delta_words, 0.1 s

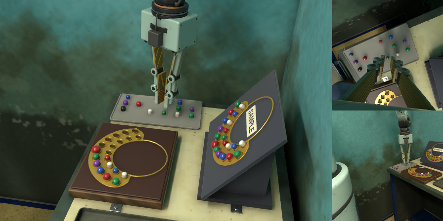R 14 577 935, -2 100 -2, 78 1 -63, 19. Camera 639, 2 55 83, 100 -3 0

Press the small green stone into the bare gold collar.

R right 5 down 12 away 7 tipaway 1 tipright 1
